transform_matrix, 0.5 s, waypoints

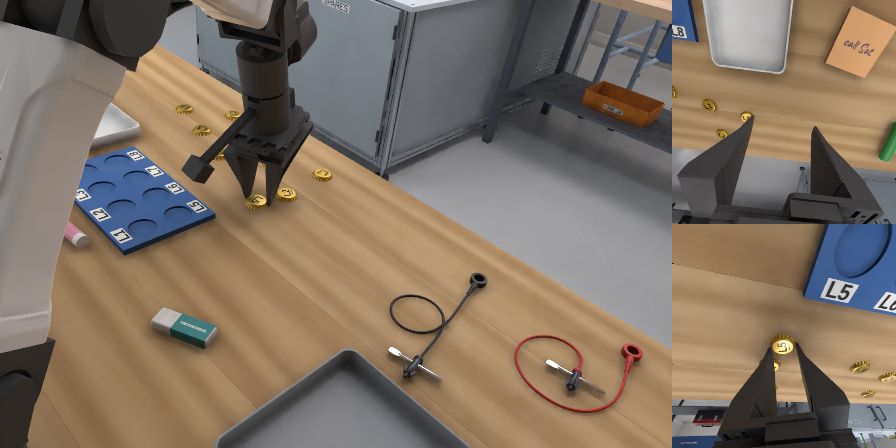R 431 -71 13, 21 13 -97, -51 86 0, 31. L 396 294 109, -1 -4 -100, -4 100 -4, 75. Camera 104 -598 428, 54 60 -59, 79 -60 11
right matrix: -0.832 -0.514 0.210 0.431 -0.498 0.858 0.126 -0.071 -0.245 0.000 -0.969 0.013; gripper: 0.031
left matrix: -0.999 -0.044 -0.007 0.396 -0.044 0.998 -0.035 0.294 0.008 -0.035 -0.999 0.109; gripper: 0.075

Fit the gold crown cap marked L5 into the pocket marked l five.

right matrix: -0.776 -0.577 0.254 0.401 -0.546 0.817 0.187 -0.069 -0.315 0.007 -0.949 0.046; gripper: 0.030
